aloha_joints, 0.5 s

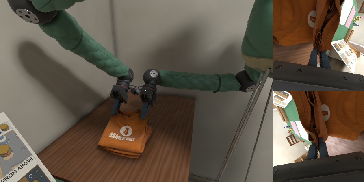R joints 20 19 -53 104 72 -78 23, 491 144 120, -39 65 -65, 34 -56 -76, 7. L joints 79 26 -125 94 87 -99 -76, 613 215 120, -38 65 -66, -34 57 75, 8. Torso joints 943. Base. Camera 26 562 501, 71 -59 -38, -65 -76 -4
[1.381, 0.447, -2.176, 1.636, 1.522, -1.735, -1.326, 0.08, 0.343, 0.336, -0.926, 1.813, 1.253, -1.365, 0.410, 0.07, 0.943, 0.000, 0.000, 0.000]

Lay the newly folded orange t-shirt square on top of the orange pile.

[1.361, 0.421, -2.177, 1.592, 1.524, -1.742, -1.334, 0.07, 0.335, 0.341, -0.919, 1.787, 1.274, -1.356, 0.374, 0.04, 0.943, 0.000, 0.000, 0.000]
